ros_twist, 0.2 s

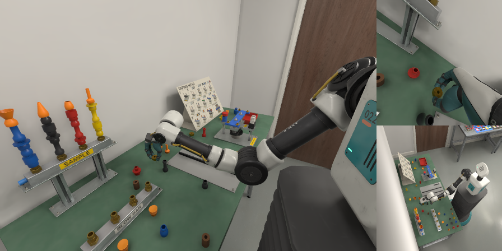R 612 -252 45, 0 1 -100, 94 -33 -1, 22, tips 15 29 124, 24 65 125, 7 66 125, -10 40 61, -21 39 55. Base. Camera 280 295 510, 27 -85 -44, -96 -29 -1

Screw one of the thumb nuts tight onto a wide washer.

twist: {linear: {x: -0.102, y: -0.165, z: 0.126}, angular: {x: 0.00, y: -0.02, z: 0.23}}
gripper: {position: 0.007}
thumb: {thumb_x: 0.000, thumb_y: 0.000, thumb_z: 0.000}
index: {index_x: 0.001, index_y: 0.005, index_z: 0.000}
middle: {middle_x: 0.000, middle_y: 0.000, middle_z: 0.000}
ring: {ring_x: 0.001, ring_y: -0.001, ring_z: -0.013}
little: {little_x: -0.003, little_y: 0.000, little_z: -0.007}
cmd_vel: {linear: {x: 0.000, y: 0.000}, angular: {z: 0.00}}
